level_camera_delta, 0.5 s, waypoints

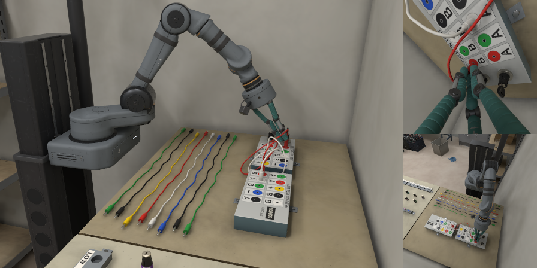R 279 441 1118, 53 84 -10, -84 54 10, 8. Base. Camera 1340, 0 36 93, 100 -1 0

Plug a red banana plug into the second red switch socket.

R502507499500500498510 B500500500
